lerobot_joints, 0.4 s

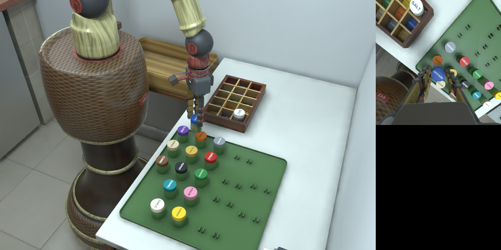R joints 13 8 41 107 -2 23 -53, 456 -103 887, 0 -1 -100, 66 -75 1, 39. Torso joints 262. Camera 763 -1010 1702, -26 70 -66, 94 35 0
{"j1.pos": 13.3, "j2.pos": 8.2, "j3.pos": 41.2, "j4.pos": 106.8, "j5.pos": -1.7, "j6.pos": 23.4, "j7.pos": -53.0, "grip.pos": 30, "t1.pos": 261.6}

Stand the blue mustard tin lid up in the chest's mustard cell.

{"j1.pos": 0.2, "j2.pos": 10.4, "j3.pos": 40.3, "j4.pos": 104.0, "j5.pos": 0.1, "j6.pos": 24.9, "j7.pos": -41.5, "grip.pos": 27, "t1.pos": 261.6}
